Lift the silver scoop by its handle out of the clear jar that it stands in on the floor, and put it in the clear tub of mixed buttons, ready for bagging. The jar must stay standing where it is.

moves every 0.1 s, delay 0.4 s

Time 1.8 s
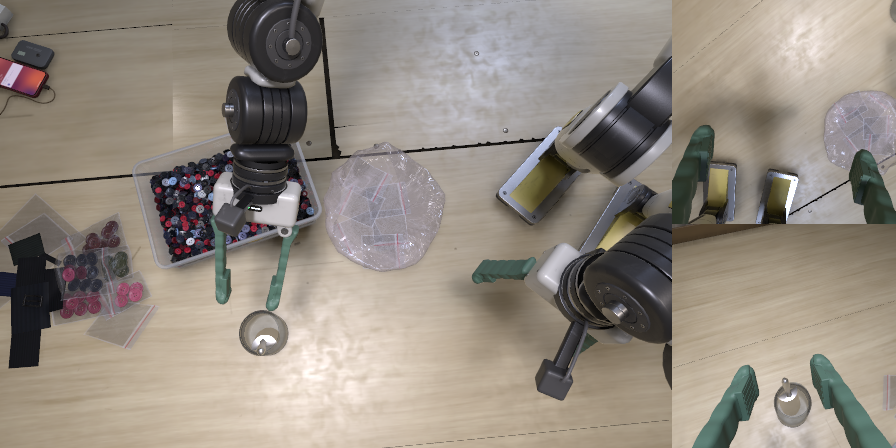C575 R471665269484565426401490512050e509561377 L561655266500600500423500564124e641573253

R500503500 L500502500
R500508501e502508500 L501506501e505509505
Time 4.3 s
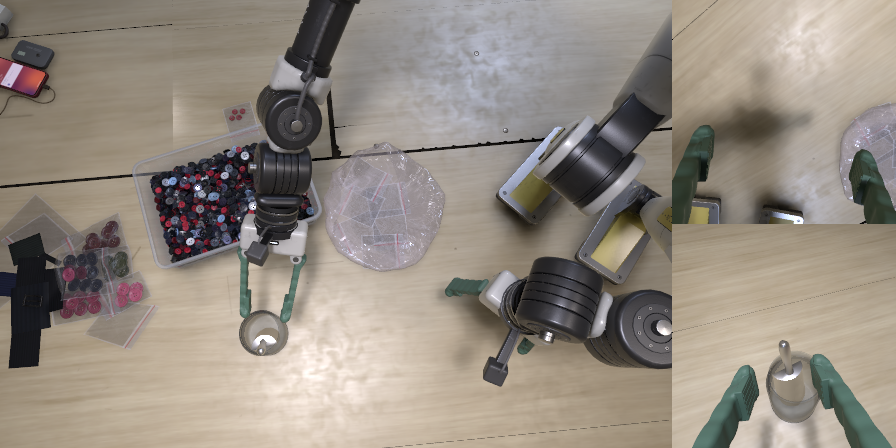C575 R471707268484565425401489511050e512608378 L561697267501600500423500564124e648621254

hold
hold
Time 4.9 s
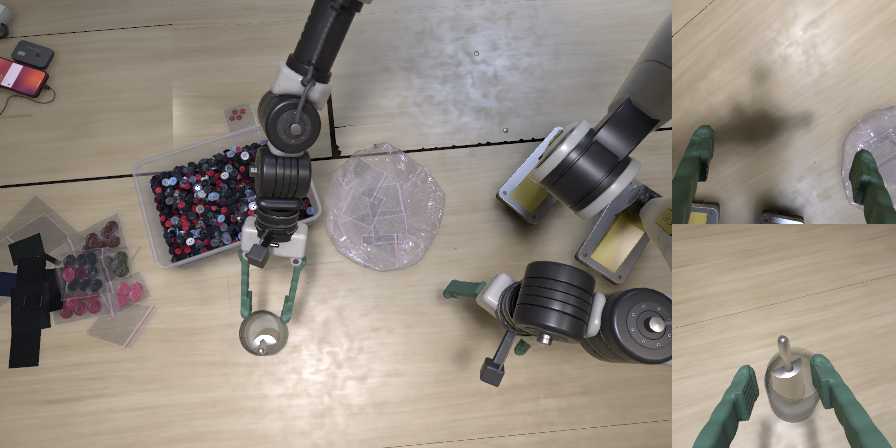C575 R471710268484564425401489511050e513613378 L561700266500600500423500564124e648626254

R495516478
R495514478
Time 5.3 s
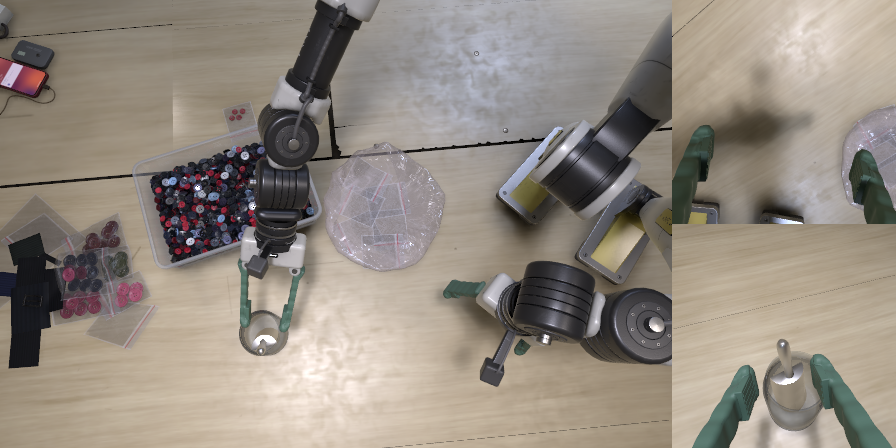C575 R470714263484564425401488511050e513615372 L561700266500600500423500564124e648626254

R498503494
R499501498500500500500
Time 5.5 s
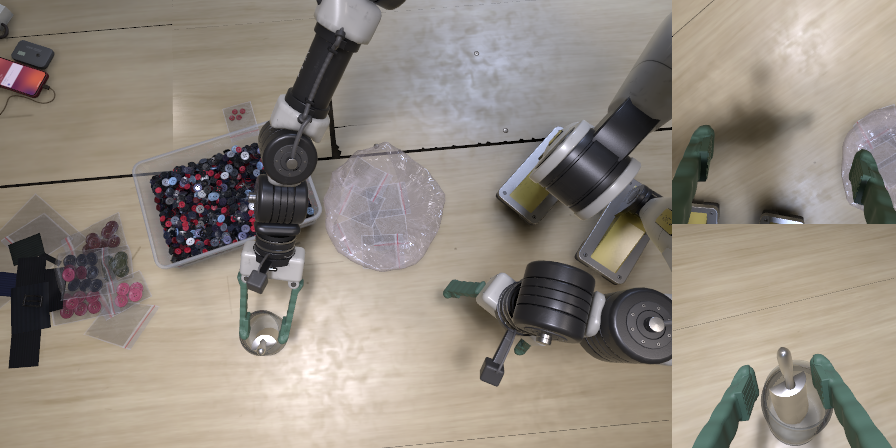C575 R468718257484564425401488511050e512617361 L561700266500600500423500564124e648626254

hold
R501500500500500500460
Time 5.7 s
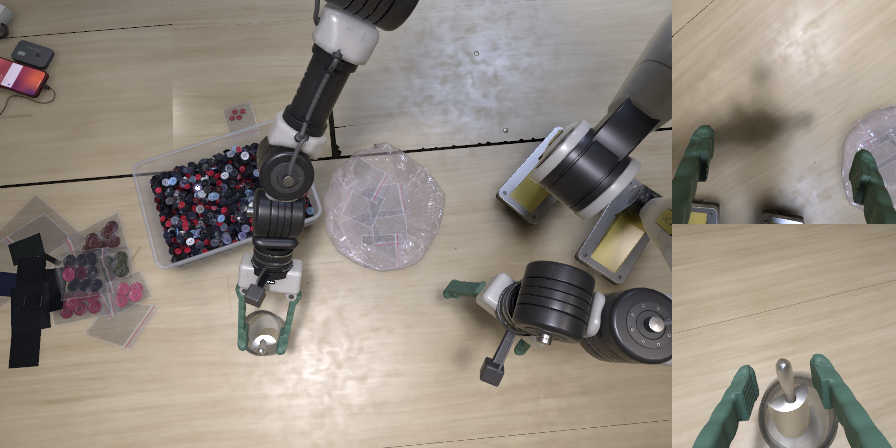C575 R468720253484564425401488511050e512618357 L561700266500600500423500564124e648626254

R501500499500500500460
R500500500500500500460
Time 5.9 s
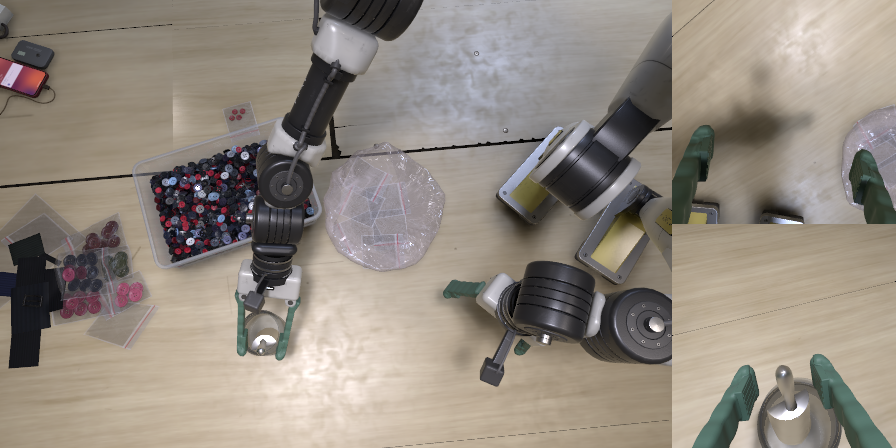C575 R468721252484564425401488511050e512618356 L561700266500600500423500564124e648626254

R500500500500500500460
R500500500500500500465
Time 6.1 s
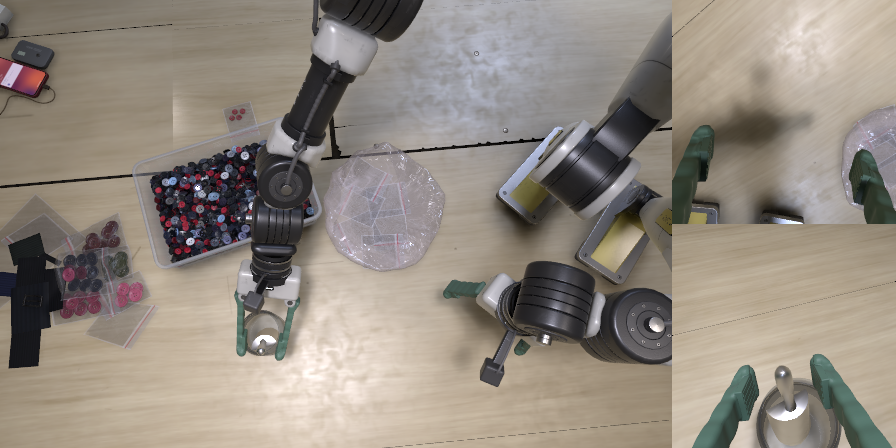C575 R468721252484564425401488511050e512618356 L561700266500600500423500564124e648626254

R500500500
hold
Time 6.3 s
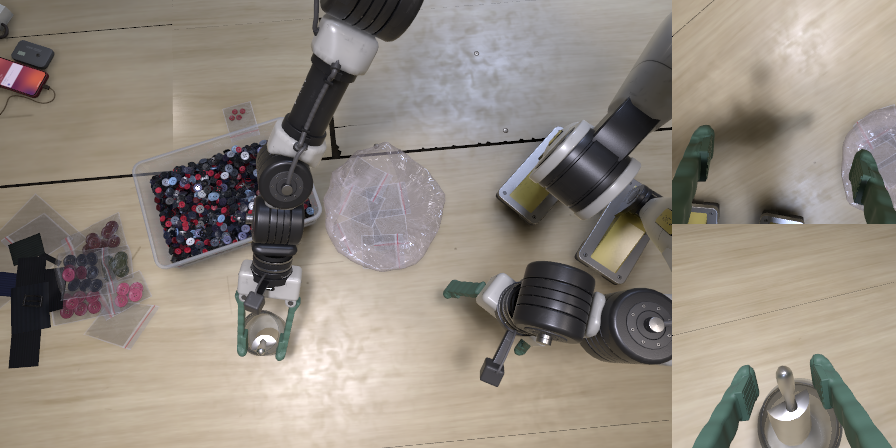C575 R468721252484564425401488511041e512618356 L561700266500600500423500564124e648626254

hold
hold
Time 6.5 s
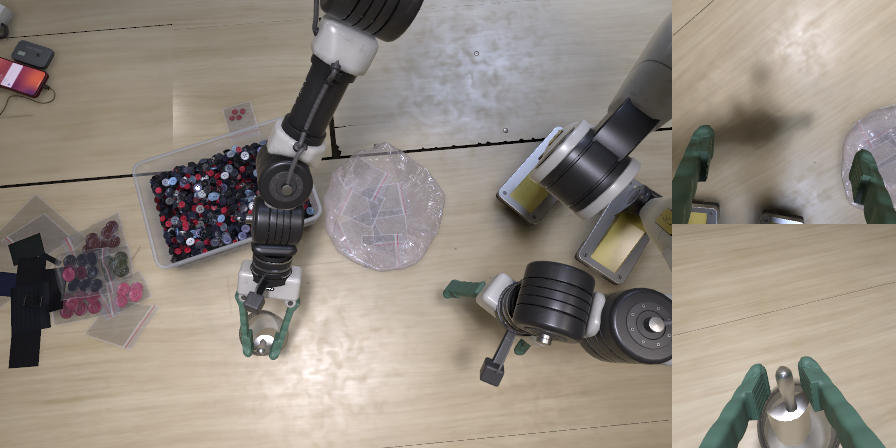C575 R468721252484564425401488511015e512618356 L561700266500600500423500564124e648626254

hold
R498498508497500499500
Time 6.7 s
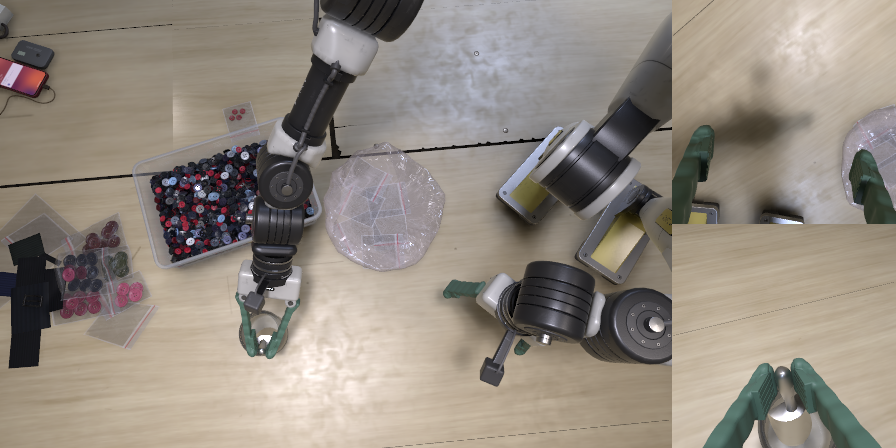C575 R468721252484564425401488511014e512618356 L561700266500600500423500564124e648626254

R496494516495500498500
R495489518494499498500
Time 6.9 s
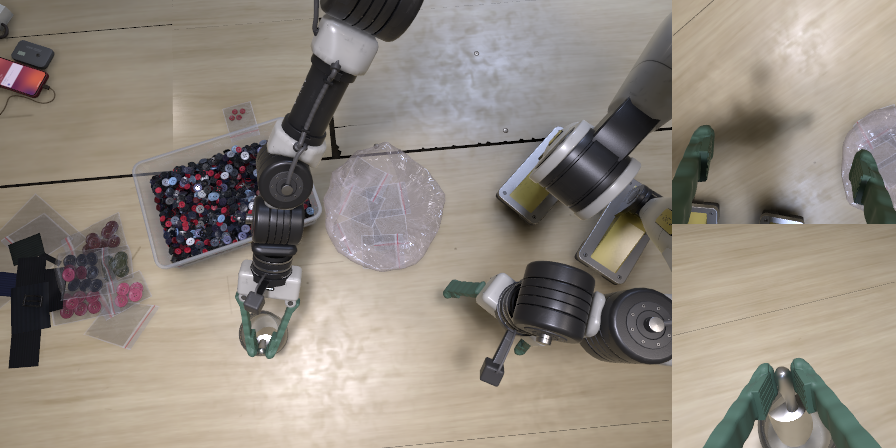C575 R468721252484564425401488511014e512618356 L561700266500600500423500564124e648626254

R495485515494499498500 L500500500
R498481510496500499500
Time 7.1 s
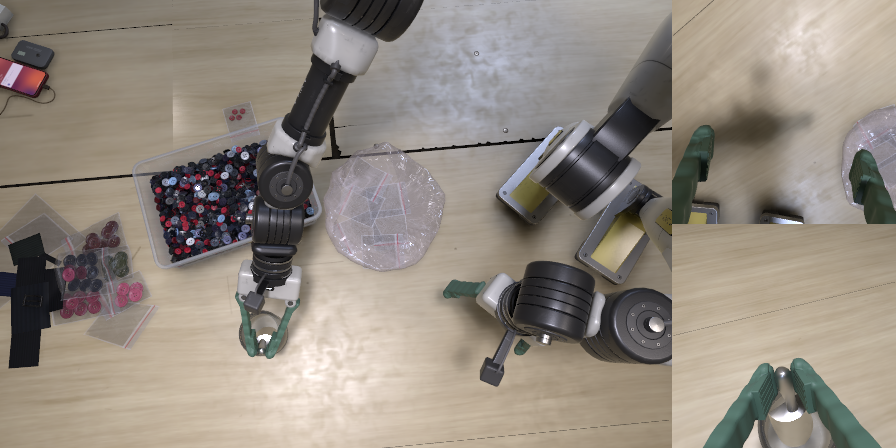C575 R468720252484564424401488511014e512618356 L561700266500600500423500564124e648626254

R499477504
R500471500
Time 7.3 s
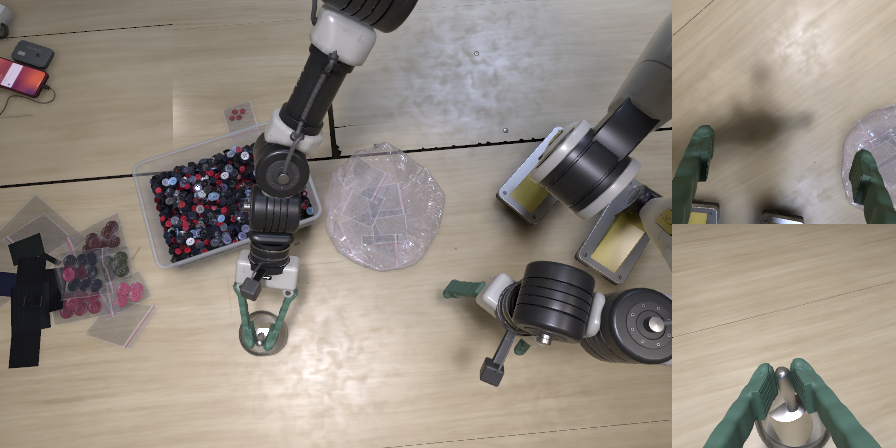C575 R466718257485560421401491511014e511617361 L561700266500600500423500564124e648626254

R500465500
R500459500
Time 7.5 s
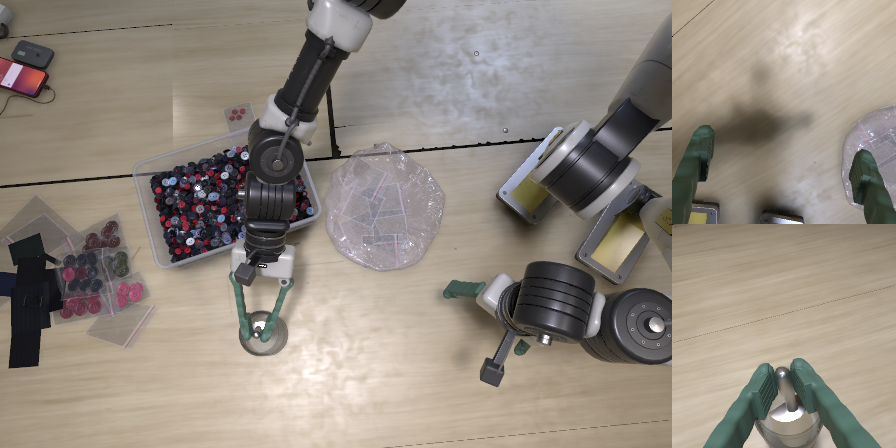C575 R466715260486558420401492511014e511616363 L561700266500600500423500564124e648626254

R500456500
R500460500
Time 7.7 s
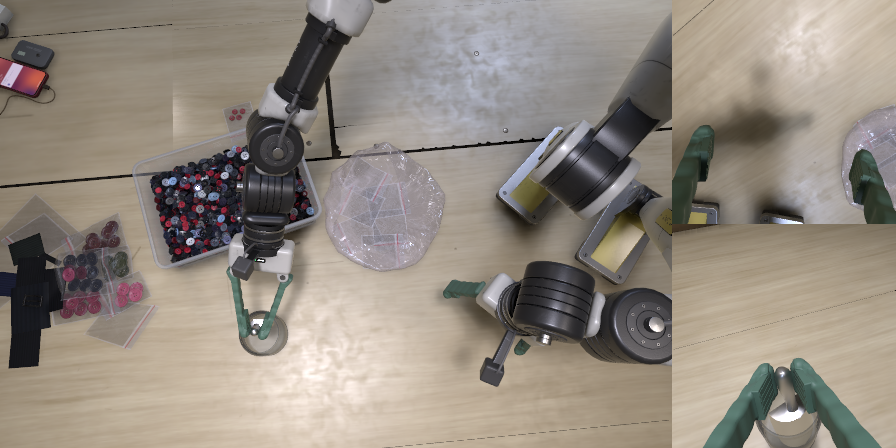C575 R466710260486558419401492512014e511615368 L561700266500600500423500564124e648626254

R500467500
R500482500
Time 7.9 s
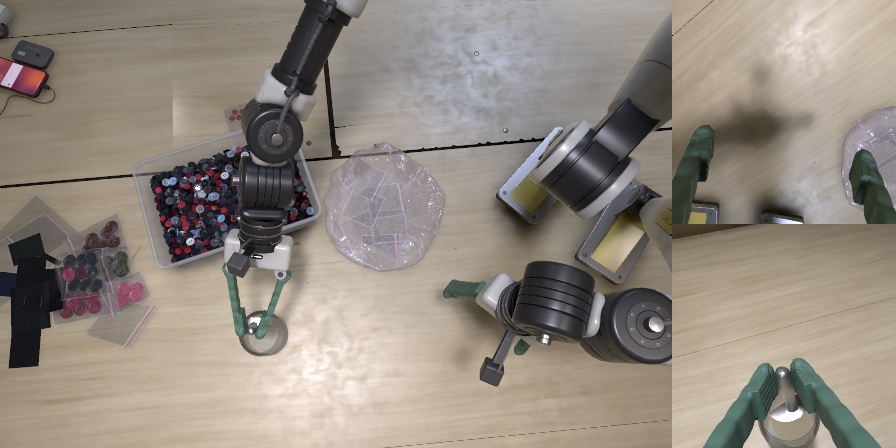C575 R466702260486558420401492512014e511613374 L561700266500600500423500564124e648626254

R499493499
R500500500
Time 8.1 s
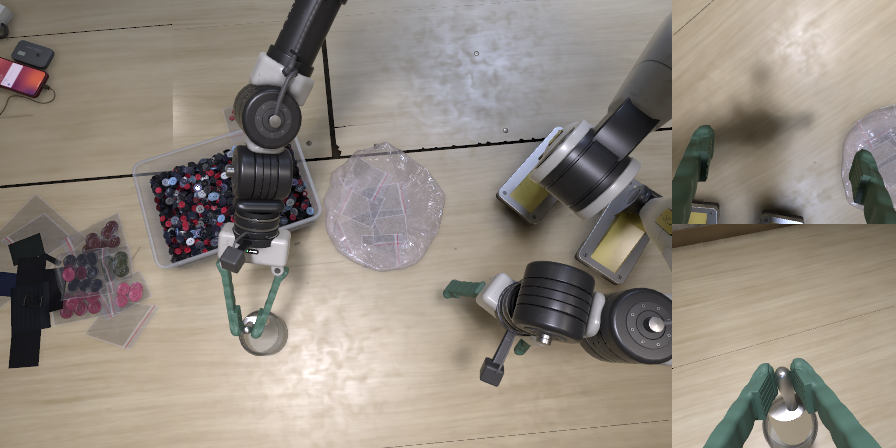C575 R466692260486558420401492512014e510611379 L561700266500600500423500564124e648626254

hold
hold
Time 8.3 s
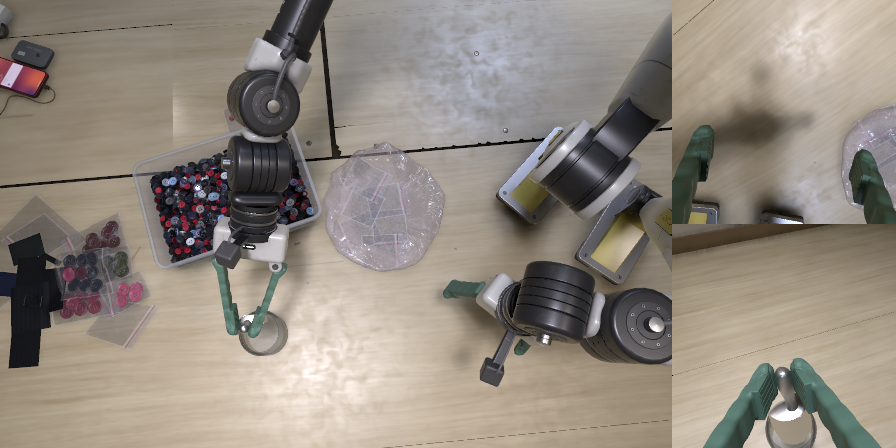C575 R466686260486558419401492512014e509608383 L561700266500600500423500564124e648626254

hold
R499500507503497503500
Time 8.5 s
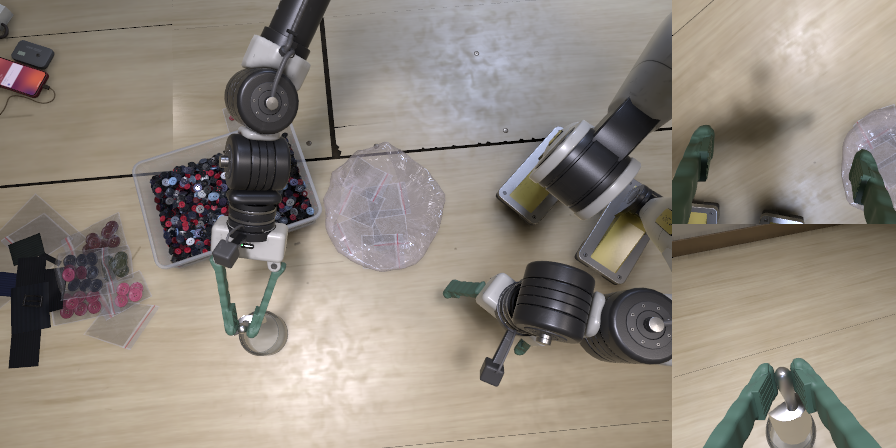C575 R466685260486557419401492511014e508608384 L561700266500600500423500564124e648626254

R498500514506494506500
R497501521509491509500
R497502525510490511500
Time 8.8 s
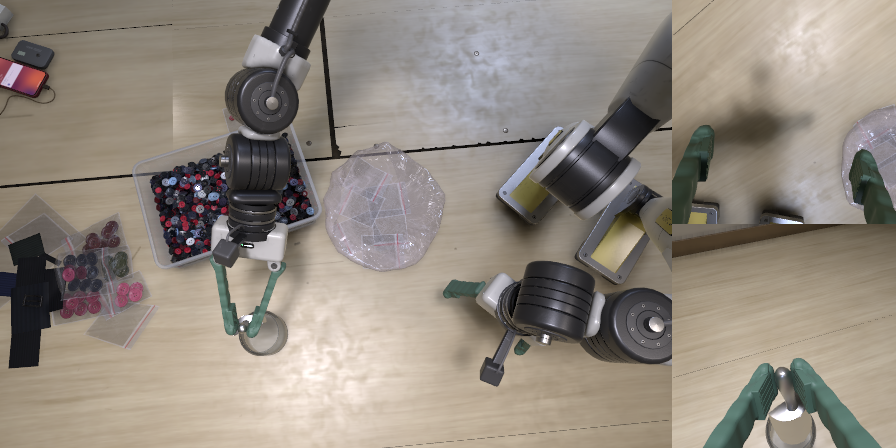C575 R466686260486557419401492511014e508608384 L561700266500600500423500564124e648626254

R497503529511490512500e484479516
R497504530511490511500
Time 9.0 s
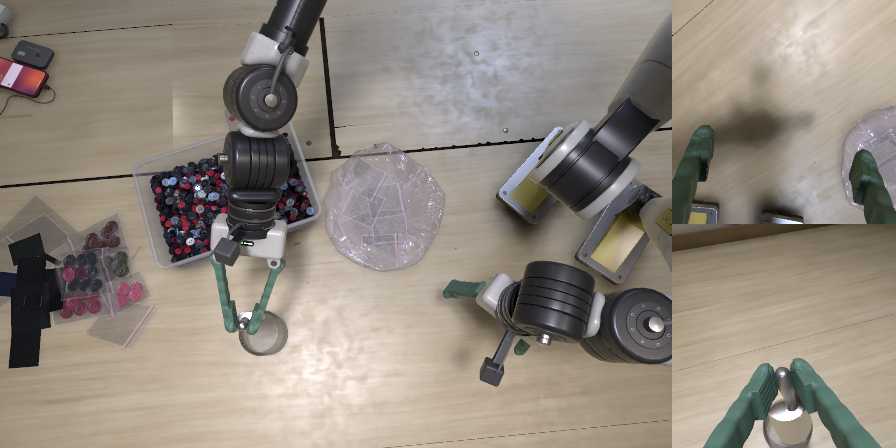C575 R465686263487560421401487507014e506606386 L561700266500600500423500564124e648626254

R496506531511489511500
R496508531511489511500
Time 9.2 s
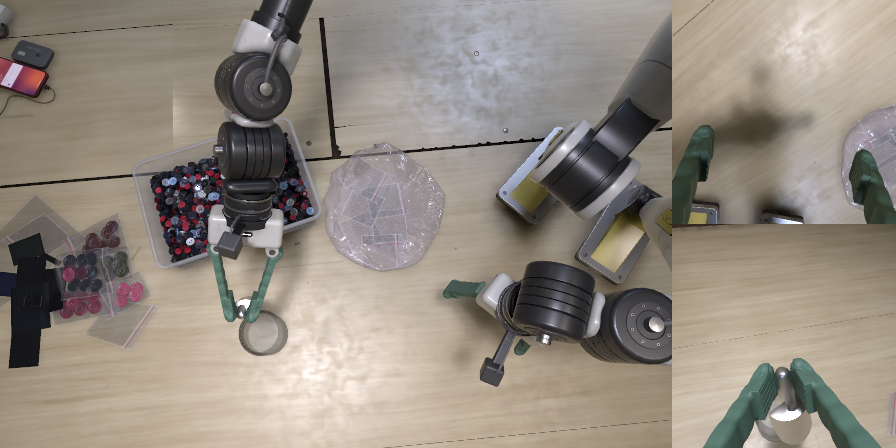C575 R465686267487564424402481501014e505604387 L561700266500600500423500564124e648626254

R496509531511490512500
R496510531511490512500
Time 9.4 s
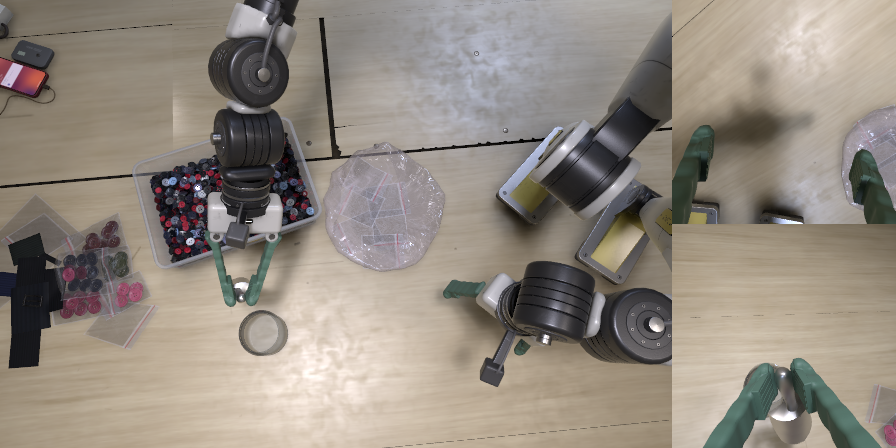C575 R464687273487568428404472491014e502600391 L561700266500600500423500564124e648626254

R495511532511490512500
R495512531511490511500
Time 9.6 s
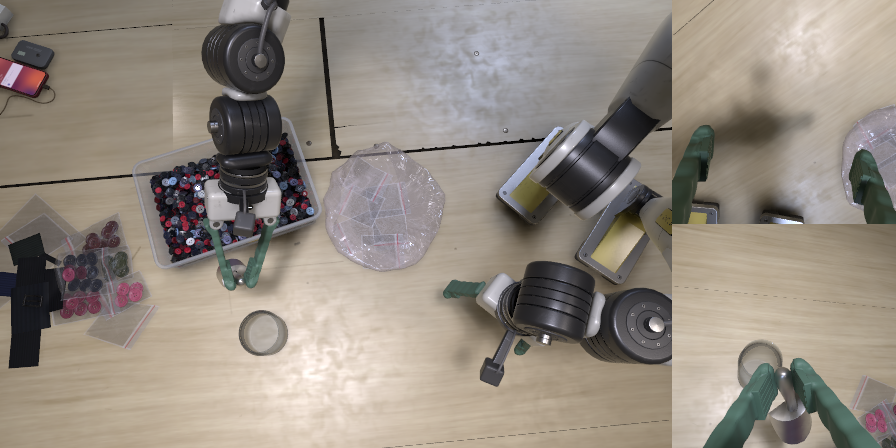C575 R463688280487573433408466481014e499595394 L561700266500600500423500564124e648626254

R496513530511490511500
R495514529511490512500
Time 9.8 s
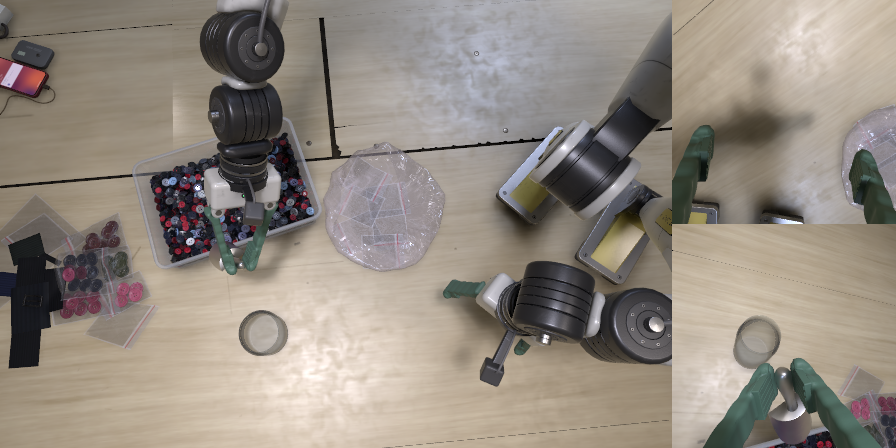C575 R462690287485577438413460471014e497592396 L561700266500600500423500564124e648626254

R496516529511490512500
R496516527511490512500
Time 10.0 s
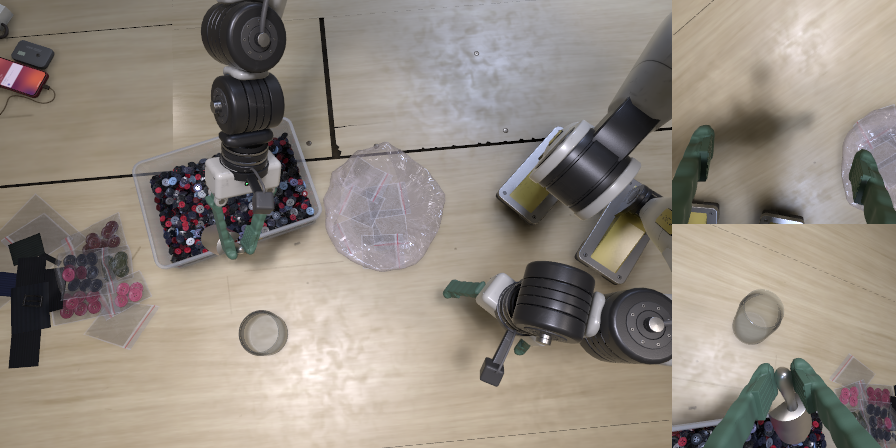C575 R461693295482581444421454459014e495588399 L561700266500600500423500564124e648626254

R496516525511490511500
R496517524511490512500
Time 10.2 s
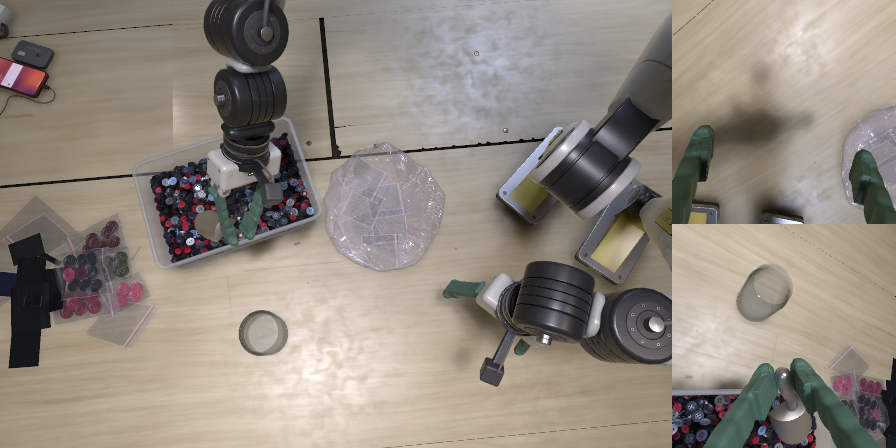C575 R460695300480583448427452452014e495587400 L561700266500600500423500564124e648626254

R496518523511490512500
R497518521511490512500
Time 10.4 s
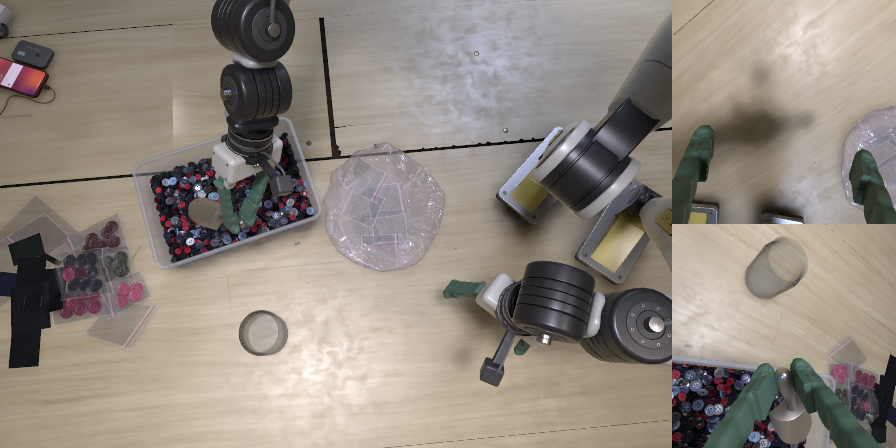C575 R459699306476585453435450442014e495586401 L561700266500600500423500564124e648626254

R497519520511490512500
R497521519511490512500
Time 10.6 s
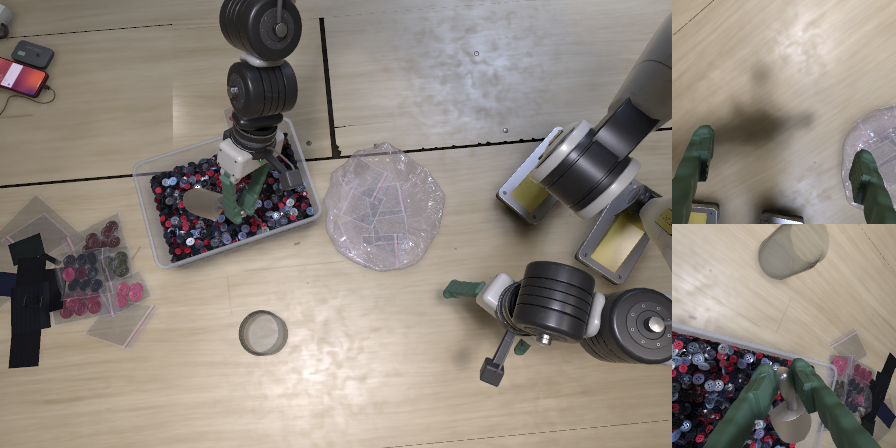C575 R458702312472587458444450434014e495585401 L561700266500600500423500564124e648626254

R497525518511490512500
R497530518510490511500
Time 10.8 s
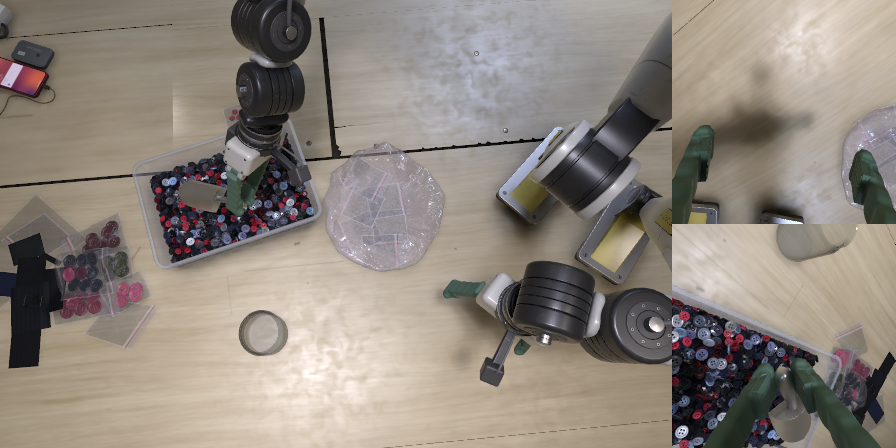C575 R457706317467587463454451426014e496586401 L561700266500600500423500564124e648626254

R497538516509492510500
R497543514507494508500
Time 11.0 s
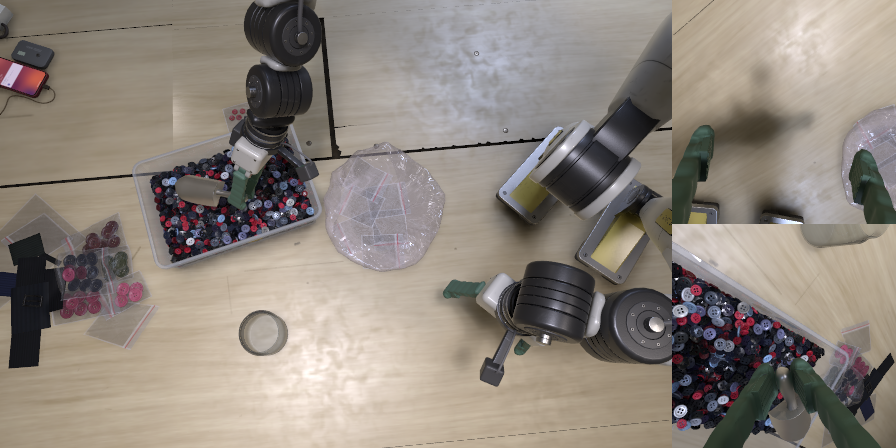C575 R457711321463587467465454418014e497588401 L561700266500600500423500564124e648626254

R499538508
R500530504
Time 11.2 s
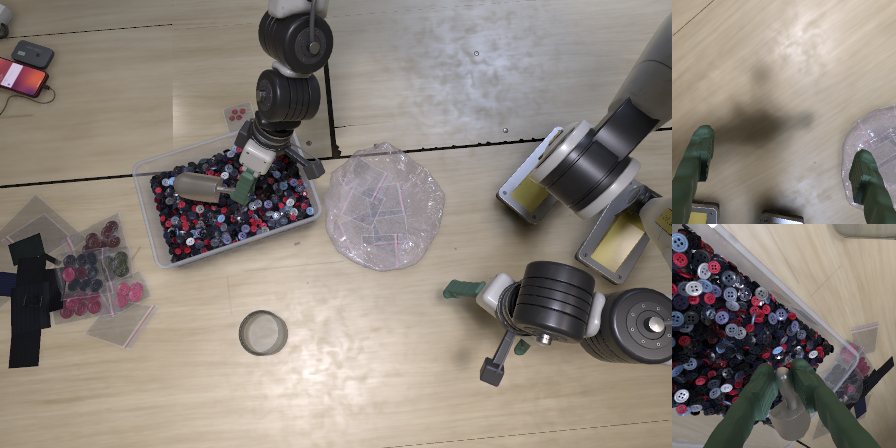C575 R456716325458586471475458413014e499591399 L561700266500600500423500564124e648626254

R500524501
R500519500
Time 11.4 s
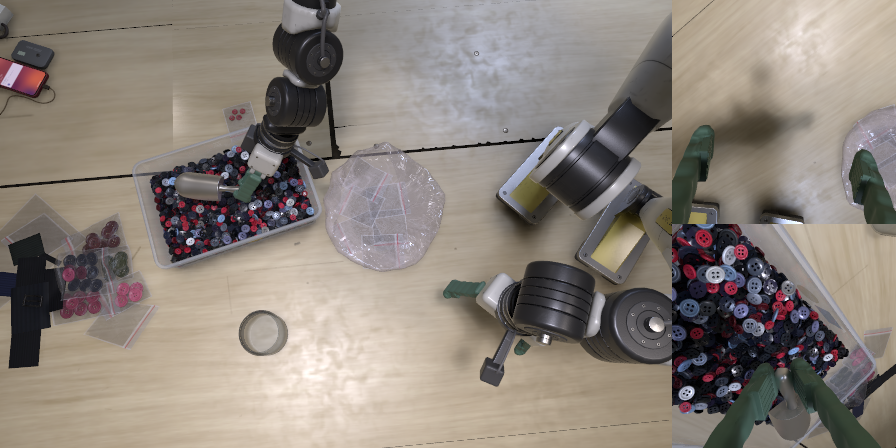C575 R455728329453584474485463408014e504600393 L561700266500600500423500564124e648626254

R501511500
hold
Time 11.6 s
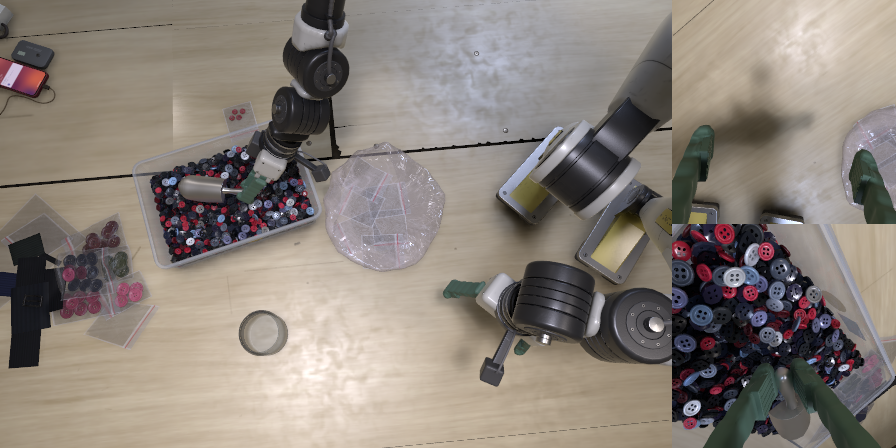C575 R455733330452584474486463408014e506602391 L561700266500600500423500564124e648626254

hold
hold
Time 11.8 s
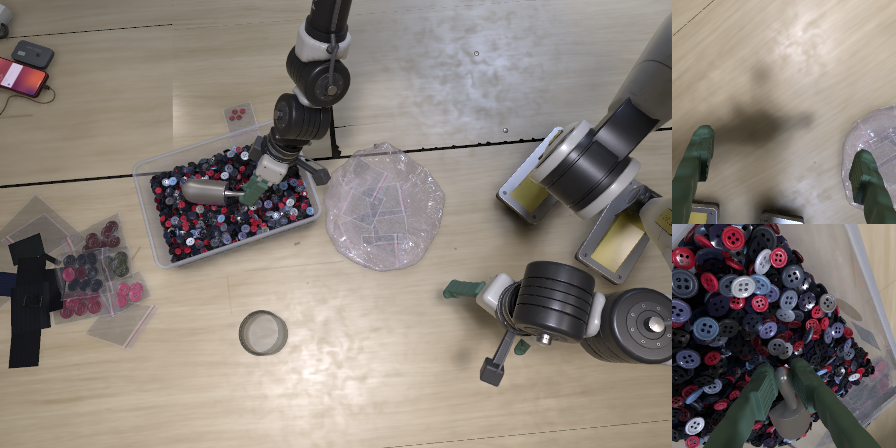C575 R455739330452584474485463408014e509607385 L561700266500600500423500564124e648626254

R500500500500500500518
hold
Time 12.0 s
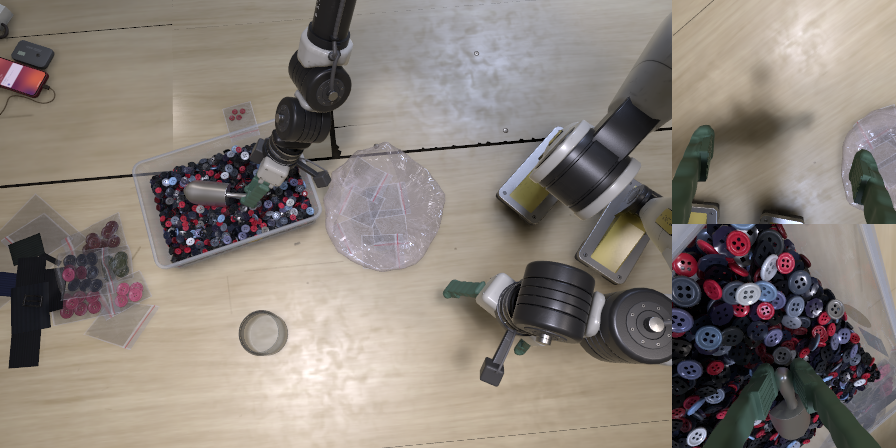C575 R455740330452584474485463408014e509608384 L561700266500600500423500564124e648626254

hold
hold
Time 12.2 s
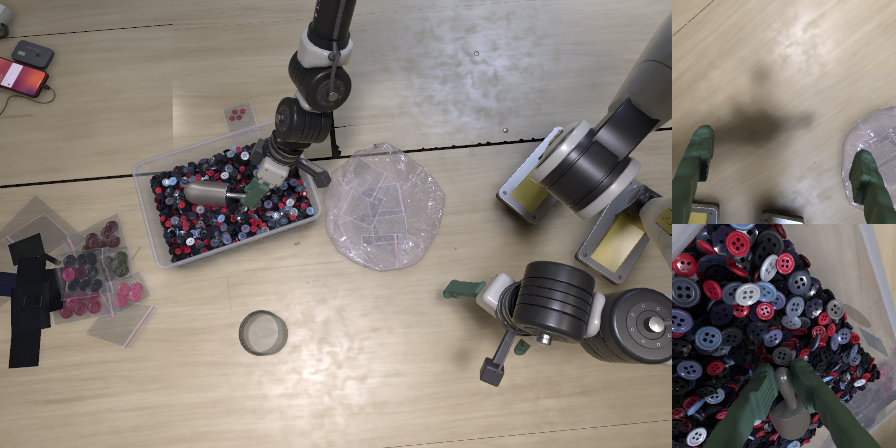C575 R455740330452584474485463408014e509608384 L561700266500600500423500564124e648626254

R501497501
R505488503
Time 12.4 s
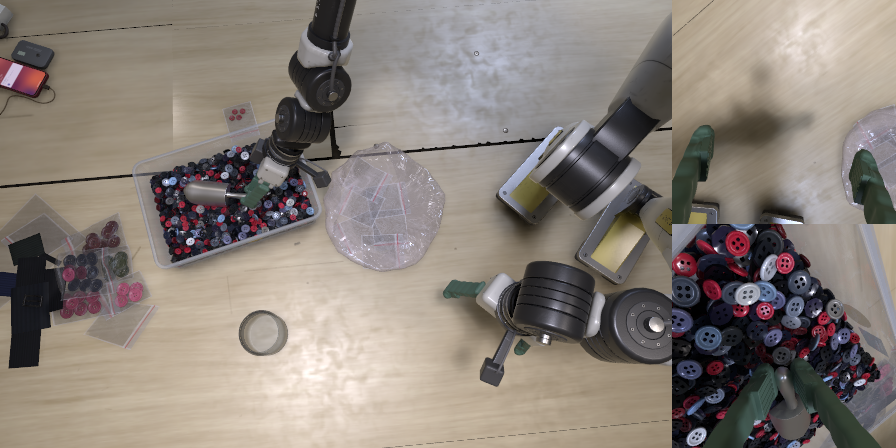C575 R455740330452584474485463408018e509608384 L561700266500600500423500564124e648626254

R509476506
R512465507
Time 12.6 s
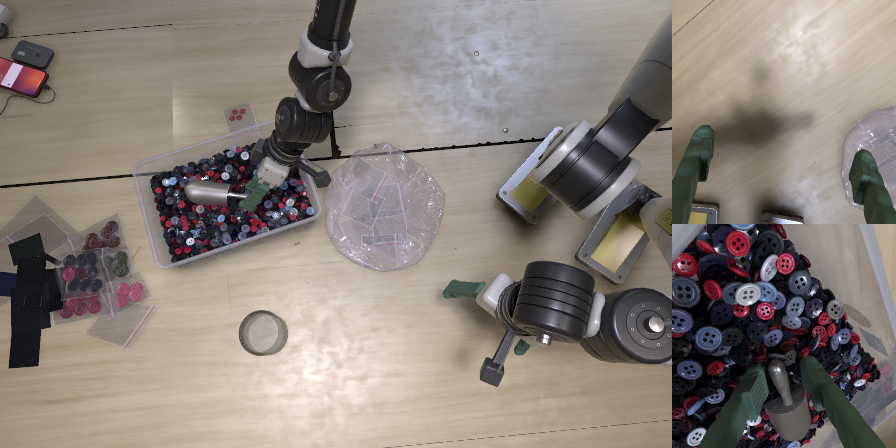C575 R455740330452584474485464408032e509608384 L561700266500600500423500564124e648626254

R512459506500499500538
R510456505
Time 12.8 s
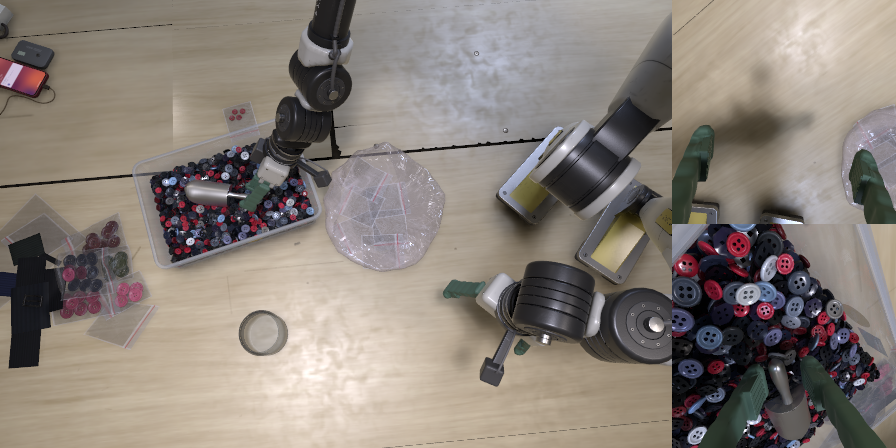C575 R456738330452584475485464408032e509606387 L561700266500600500423500564124e648626254

R509457505
R507462504e485471518
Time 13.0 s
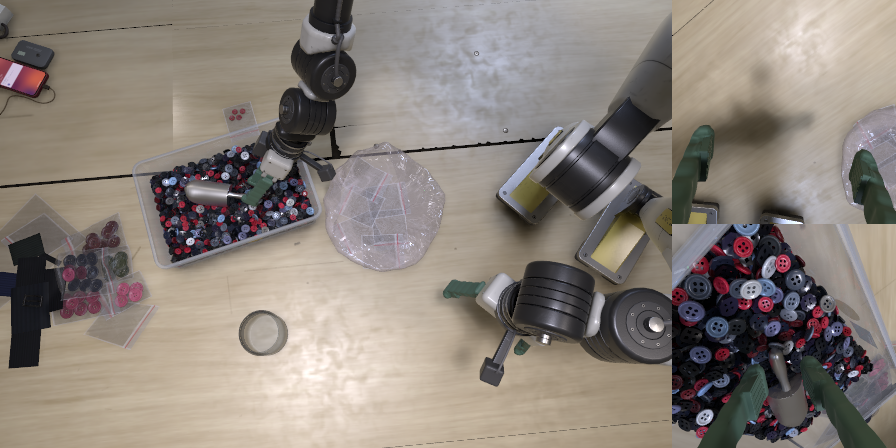C575 R458733331452584475485464408032e508604390 L561700266500600500423500564124e648626254

R504472502e487478511
R502486501
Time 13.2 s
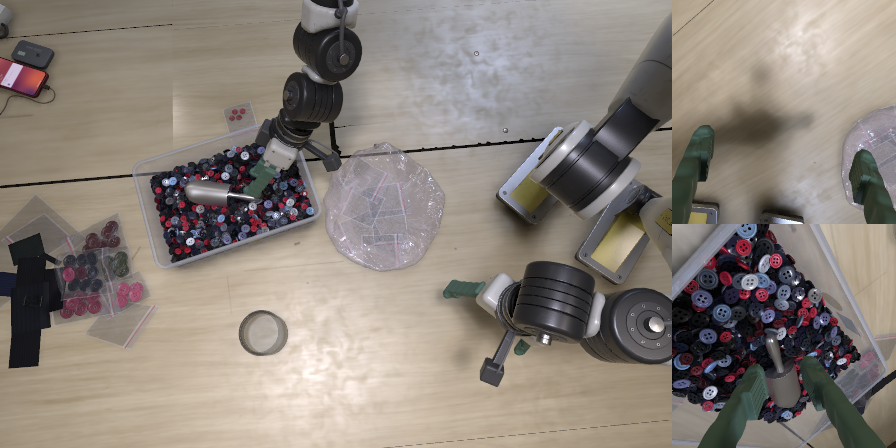C575 R461721333452584475486464408039e504594400 L561700266500600500423500564124e648626254

hold
hold
